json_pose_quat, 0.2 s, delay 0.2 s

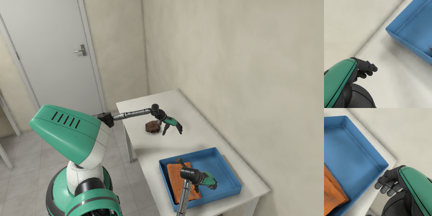R 548 -164 186, 0 0 -100, 98 19 0, 51, tips 15 14 124, 21 80 125, 4 79 125, -12 80 122, -28 82 109. L 595 304 148, 1 0 -100, -95 30 -1, 96, tips 15 12 123, 21 -106 124, 4 -106 126, -13 -107 121, -27 -101 104. Base. Camera 140 -702 1123, 30 77 -57, 93 -38 -3
{"right": {"position": [0.548, -0.164, 0.186], "rotation": [0.000, -0.638, -0.770, -0.002], "gripper": 0.051, "thumb": [0.015, 0.014, 0.124], "index": [0.021, 0.080, 0.125], "middle": [0.004, 0.079, 0.125], "ring": [-0.012, 0.080, 0.122], "little": [-0.028, 0.082, 0.109]}, "left": {"position": [0.595, 0.304, 0.148], "rotation": [0.005, -0.593, 0.805, -0.005], "gripper": 0.096, "thumb": [0.015, 0.012, 0.123], "index": [0.021, -0.106, 0.124], "middle": [0.004, -0.106, 0.126], "ring": [-0.013, -0.107, 0.121], "little": [-0.027, -0.101, 0.104]}, "base": [0.000, 0.000, 0.000]}

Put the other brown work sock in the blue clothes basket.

{"right": {"position": [0.540, -0.172, 0.191], "rotation": [0.001, -0.638, -0.770, -0.001], "ring": [-0.012, 0.079, 0.122]}, "left": {"position": [0.572, 0.411, 0.133], "rotation": [0.004, -0.623, 0.782, -0.002], "index": [0.021, -0.107, 0.124], "middle": [0.004, -0.107, 0.125], "little": [-0.028, -0.104, 0.102]}}
